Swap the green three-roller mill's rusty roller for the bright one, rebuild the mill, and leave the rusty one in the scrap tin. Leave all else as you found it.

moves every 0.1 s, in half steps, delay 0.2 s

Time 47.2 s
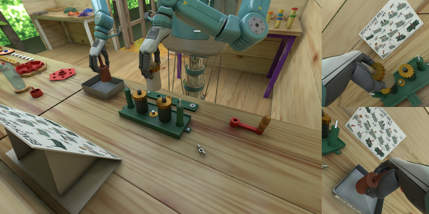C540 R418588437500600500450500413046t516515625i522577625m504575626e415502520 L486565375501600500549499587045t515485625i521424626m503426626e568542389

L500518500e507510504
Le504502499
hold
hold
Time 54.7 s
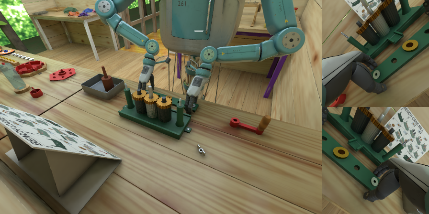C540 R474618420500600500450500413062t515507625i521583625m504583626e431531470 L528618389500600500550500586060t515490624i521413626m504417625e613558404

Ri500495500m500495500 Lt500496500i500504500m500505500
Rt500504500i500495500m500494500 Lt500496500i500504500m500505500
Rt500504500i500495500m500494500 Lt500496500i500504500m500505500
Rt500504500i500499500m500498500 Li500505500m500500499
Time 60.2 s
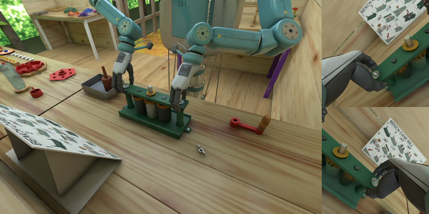C540 R457589390500600500451500413046t515515625i521576625m504577625e427511465 L510589360500600500549500587046t514484624i521423625m504422625e596548389

R499448506t500498500i500504500m500503500 L504444493t501503500i500496500m500497500
R498446516i500501500 L510444484i499500500m500501500
R494458532498496501500 L522460462498502501500t501499500i500502500e521474481
R489478553493490504500t500501500 L533482442493506504500t500499500e541476483
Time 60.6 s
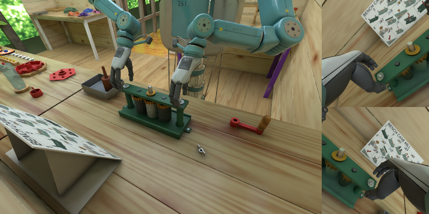C540 R457582391500600500451500413057t515511625i522583625m504582625e425508466 L511581359500600500549500587057t515489624i521417625m504417625e595546387

R485498577490486506500 L545498420490508506500e554478491
R483510593488484505500 L551506410490508506500e557480496
R484526591488484505500 L554520408488508507500e553484501
R487542577488486505500 L549534417488508507500
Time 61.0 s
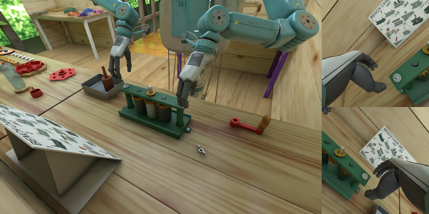C540 R455577401498600495456495410055t515512625i522582625m504582625e419505477 L517576348497600496552505585054t515488624i521419625m504419625e603541384

R491562553493492502500 L539556434
R494580533e503538519 L527578451497502503500
R496592516e510542494 L513596472
R499594504e515548483 L505600489
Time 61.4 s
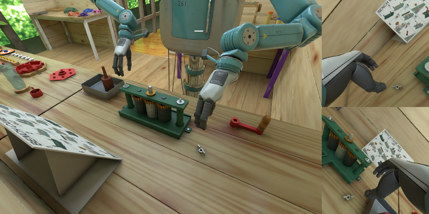C540 R452585417495599487465486407055t515512625i522582625m504582625e415511494 L527583330493599489556513582054t515488624i521419625m504419625e611540385

R500578500e516544483 L502584499
R500554500e513530489 L500562500
R500526500 L500532500498500500500
R500510500
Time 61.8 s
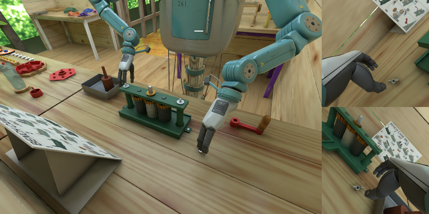C540 R452603419496599487465487407055t515512625i522582625m504582625e418520492 L529603326492599489556513581054t515488624i521419625m504419625e608545388

hold
hold
R500520500500502500500t500503500i500497500m500497500 L500520500500498500500t500497500i500503500m500503500
R500540500500504500500t500505500i500495500m500495500 L500540500t500495500i500505500m500505500
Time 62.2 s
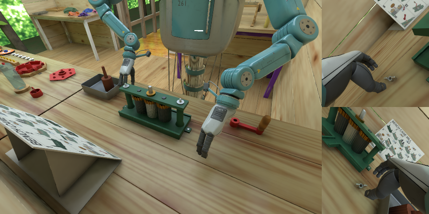C540 R452607419496599487465486407055t515512625i522582625m504582625e419522491 L529607326492599488556514581054t515488624i521419625m504419625e607546389

R500550502m500495500 L498550501500498500500i500505500m500505500
R500544500500502500500t500505500i500495500m500495500 L500546500500498500500t500496500i500505500m500505500
R500528500500502502500t500504500i500495500m500495500 L500528502t500496500i500505500m500505500
Rt500504500i500495500m500495500 L500510500t500496500i500505500m500505500
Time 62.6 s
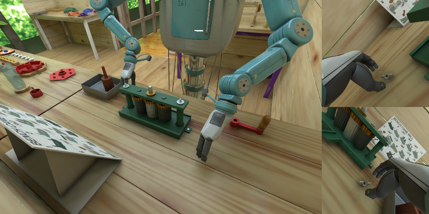C540 R452612419495599487464486408049t515515625i522579625m504578625e421526490 L529612326492599488556514582048t515485624i521422626m504422625e604549391

Rt501504500i500495500m500495500 Lt500496500i500506500m500505500
Rt501505500i500495500m500495500 Lt500496500i500506500m500505500
Rt501505500i500495500m500495500 Lt500495500i500506500m500505500
Rt501505500i500495500m500495500 Lt500495500i500506500m500505500
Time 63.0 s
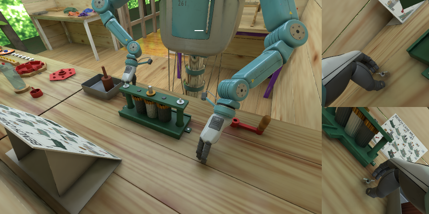C540 R452617419495599487463486408039t514518625i521572625m504572625e422528489 L529617327492599489555514582038t515482624i521429626m504429625e603550391

Rt501506500i500495500m500495500 Lt500495500i500506500m500505500
Rt501506500i500495500m500495500 Lt500494500i500506500m500505500
Rt500506500i500495500m500495500 Lt500494500i500506500m500505500
Rt500506500i500495500m500495500 Lt500494500i500506500m500505500
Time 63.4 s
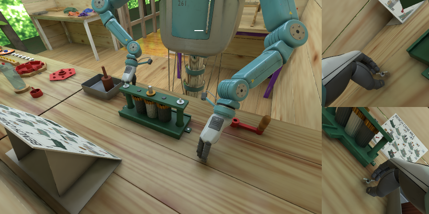C540 R452617419495599487463486408030t515521625i521566625m504566625e422528489 L529617327492599489555514582028t515478625i521436626m504435625e603550391

Rt500507500i500495500m500495500 L500502500t500494500i500506500m500505500
Rt500507500i500494500m500495500 Lt500494500i500506500m500505500
Rt500507500i500494500m500495500 Lt500494500i500506500m500505500
Rt500507500i500494500m500495500 Lt500494500m500505500
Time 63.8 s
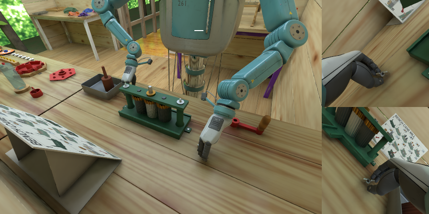C540 R452617419495599487463486408018t515527625i521560626m504560626e422529489 L529617327492599489555514582015t515472625i521443626m504441625e603550391

Rt500507500i500494500m500494500 Lt500494500i500504499m500505500
Rt500507500 Lt500493500i500502499m500505500
Rt500507499 Lt500497499i500502499m500501500
Rt500504498i499496498m500499499 Lt501494498i499506498m500500499
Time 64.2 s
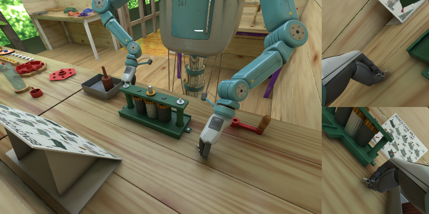C540 R452617419495599487463486408004t515535625i522554626m504554626e422529489 L529617327492599489555514582003t515466625i521448626m504446625e603550392

Rt501508497i499492497m500498499 Lt501491496i499510496m500501498
Rt502512496i499489496m500497498 Lt502487496i498512496m500503498
Rt502514495m500497498 Lt502487496
R500496500t502514495i498489496m500497498 L500496500
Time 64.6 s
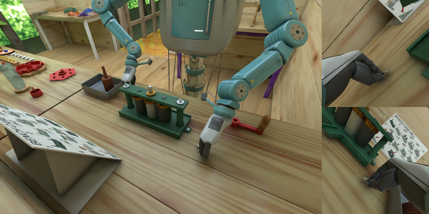C540 R452617419494599487463486408000t515537625i521553626m504551625e422529489 L529617326492599488555514582000t515464625i521449626m504448625e603550392

R500482500e492486498 L500480500i499512495
R500460500i498488495m500498500e487474503 L500458498
R500432500e481458510 L500428498
R500410500e477448517 L500406500
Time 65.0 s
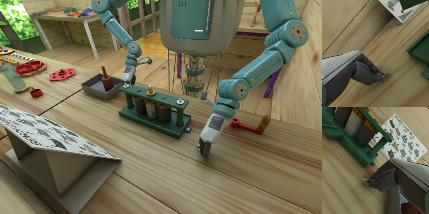C540 R452616419494599487463486408000t514540624i521552626m504549624e422528489 L529616327492599488555514582000t514463624i520450626m504450624e604550391

R500398500e479446519 L500394502
R500396498e481444520 L498392501
R500400492e484444513 L493400511
R500408484t504512496e489450501 L487410526
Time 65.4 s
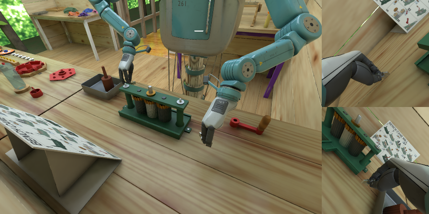C540 R452598419494599487463486408000t514539624i522552626m504548624e417518493 L529597326492599488555514582000t514463624i520450626m504450624e609544388

R502426467500504498500e497462481 L477430544500498500500
R503448447500508498500e504476458 L467452560500496500500
R503470422500512500500e516488428 L456474578500494500500
R502486408500514500500e526496414 L453490589502494499500
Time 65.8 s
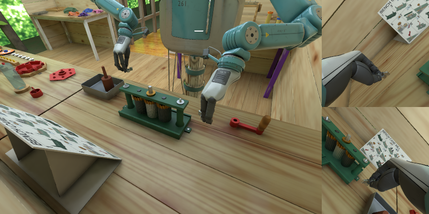C540 R452579416495599487462486409000t514539624i522552626m504548624e415508493 L526579332492599488555514583000t514463624i520450626m504450624e611540384

R504496410500514500500e529502418 L456500586502494499500
R505500423500512500500e529506433 L462502571500494500500
R502510451e521510458 L473510549t504487496
R500516473498504501500e514512477 L485516527
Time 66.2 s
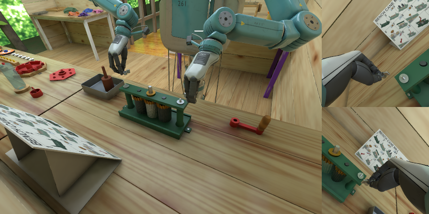C540 R452575398494599488454487412000t514539624i522552626m504548624e419506477 L517575349493599488551514585000t514463624i520450626m504450624e605544386

R500516492t505512496i498488495m500499499 L495514511
hold
L500502500
hold
